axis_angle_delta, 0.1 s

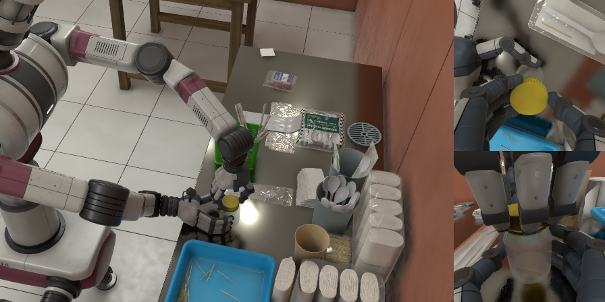R 678 25 37, 98 17 -10, 17 -99 0, 53, tips 0 -36 145, 23 34 147, 0 34 146, -23 34 147. L 684 29 93, 0 0 -100, 93 37 0, 44, tips 0 31 144, 23 -17 146, 0 -30 146, -23 -21 147. Camera 802 -919 1272, -10 69 -72, 98 19 5

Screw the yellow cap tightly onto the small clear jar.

right position: 0.0 0.0 0.0; rotation: 0.20 -0.13 0.97 0.2; gripper: 3.8; thumb: 0.0 2.5 -0.6; index: 0.0 -1.3 -0.2; middle: 0.0 -1.3 -0.2; ring: 0.0 -1.3 -0.2
left position: 0.1 0.0 -0.1; rotation: 0.00 0.00 -1.00 7.5; gripper: 2.9; thumb: 0.0 -2.3 -0.7; index: 0.0 0.8 -0.3; middle: 0.0 1.2 -0.3; ring: 0.0 1.5 -0.5
